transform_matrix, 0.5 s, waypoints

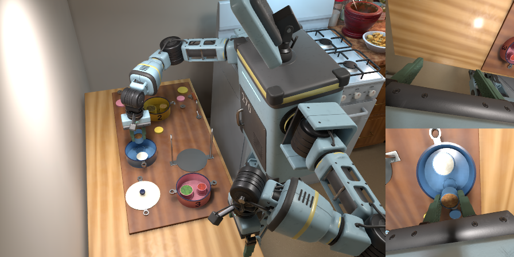R 499 -180 98, 0 1 -100, 100 3 0, 35. L 277 420 266, -1 0 -100, 0 -100 0, 110. Base. Camera 514 839 1097, -17 -70 -69, -97 23 0
right matrix: -0.028 1.000 0.004 0.499 1.000 0.028 0.013 -0.180 0.013 0.004 -1.000 0.098; gripper: 0.035
left matrix: 1.000 -0.004 -0.009 0.277 -0.004 -1.000 0.003 0.420 -0.009 -0.003 -1.000 0.266; gripper: 0.110
base: 0.000 0.000 0.000

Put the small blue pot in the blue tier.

right matrix: -0.028 1.000 0.001 0.500 1.000 0.028 0.004 -0.180 0.004 0.002 -1.000 0.047; gripper: 0.031
